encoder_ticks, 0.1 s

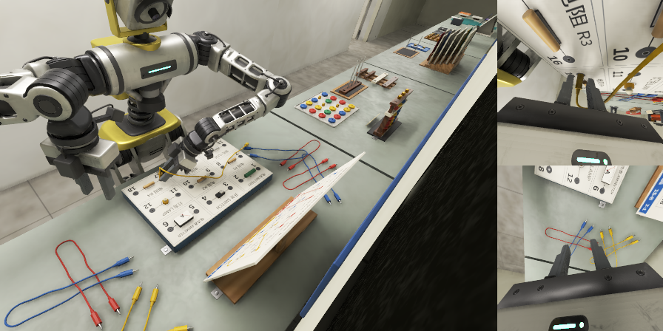R joints 127 73 -107 118 -72 101 -75, 350 -317 1050, 0 0 -100, 87 50 0, 38. L joints 75 20 -102 117 90 -43 -30, 222 -97 858, -34 -58 -74, 86 -51 0, 25. Torso joints 386. Base. Camera 779 -411 1470, -44 60 -67, 74 66 11
3491,2882,827,3389,1226,3199,1191,38,2906,2274,882,3382,3066,1561,1706,25,386,0,0,2048

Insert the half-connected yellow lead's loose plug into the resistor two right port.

3491,2882,827,3390,1226,3198,1191,38,2931,2305,909,3409,3107,1538,1693,25,386,0,0,2048
